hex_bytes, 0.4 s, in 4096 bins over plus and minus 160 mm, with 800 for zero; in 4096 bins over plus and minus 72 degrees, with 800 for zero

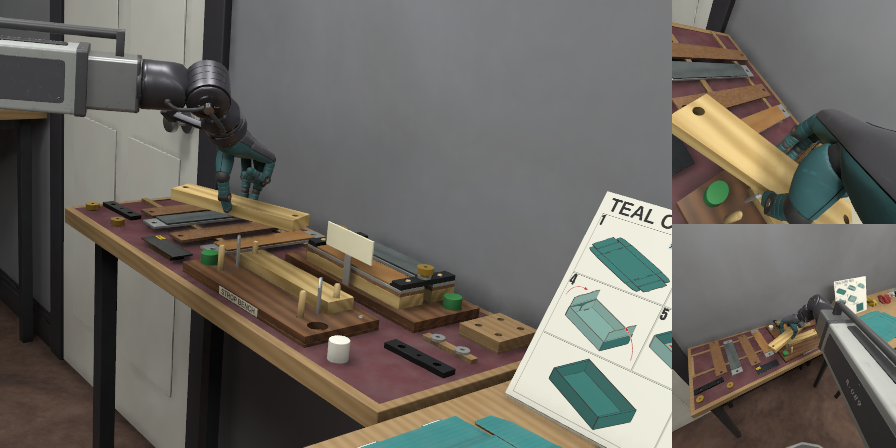R -128 395 1453, 1 100 4, 51 -4 86, 44, tips 15 16 122, 24 75 123, 6 76 123, -8 28 64, -17 31 56. Base. Camera 527, 2 28 96, 100 -9 0

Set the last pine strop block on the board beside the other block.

47954A7FB8047EB987AE5800800800800800800800800800800800800800800800800800800
